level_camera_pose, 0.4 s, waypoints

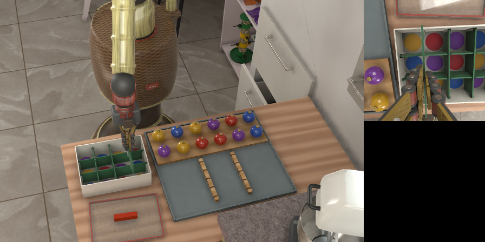R -148 1428 1218, 1 100 -6, -97 0 -25, 2. Base. Camera 1557, 2 73 68, 100 -3 0
R463857555501600494403500475002 B500500500

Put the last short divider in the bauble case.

R463860555502600496403501475000
